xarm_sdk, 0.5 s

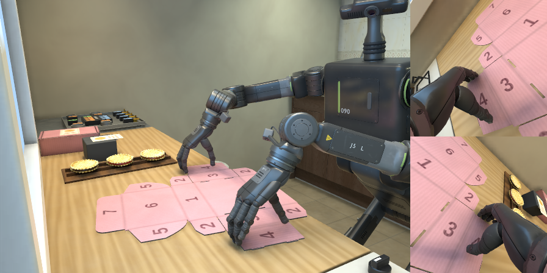R 560 -225 860, -14 -1 -99, 97 -20 -13, 79, tips 15 0 124, 21 94 125, 4 94 125, -12 94 122, -27 91 108. L 628 198 862, -12 6 -99, -97 19 13, 96, tips 15 12 123, 21 -107 124, 4 -107 125, -13 -107 122, -28 -104 102. Base. Camera 1018 707 1223, -45 -86 -24, -88 47 -3
right.set_servo_cartesian([559.6, -225.3, 860.3, -172.5, 2.0, 78.5])
right.set_gripper_position(698)
right.move_thumb(15.1, 0.1, 124.3)
right.move_index(21.2, 94.0, 125.1)
right.move_middle(3.8, 93.8, 125.1)
right.move_ring(-12.4, 94.1, 121.6)
right.move_little(-26.9, 91.3, 108.4)
left.set_servo_cartesian([628.0, 198.0, 861.8, 172.4, 2.2, -101.5])
left.set_gripper_position(850)
left.move_thumb(15.0, 12.1, 123.1)
left.move_index(21.0, -106.5, 123.9)
left.move_middle(4.0, -107.3, 125.0)
left.move_ring(-12.5, -106.9, 121.5)
left.move_little(-28.1, -104.4, 102.2)
base.move(0.0, 0.0, 0.0)

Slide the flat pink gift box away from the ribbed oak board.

right.set_servo_cartesian([551.9, -224.8, 858.0, -171.9, 2.1, 86.7])
right.set_gripper_position(686)
right.move_thumb(15.3, 0.7, 124.3)
right.move_index(21.5, 92.0, 126.0)
right.move_middle(4.0, 93.3, 125.3)
right.move_ring(-12.5, 93.9, 121.7)
right.move_little(-27.2, 95.0, 106.6)
left.set_servo_cartesian([563.6, 207.4, 860.8, 172.1, 2.0, -93.9])
left.move_index(21.1, -105.7, 124.2)
left.move_middle(4.0, -105.3, 126.0)
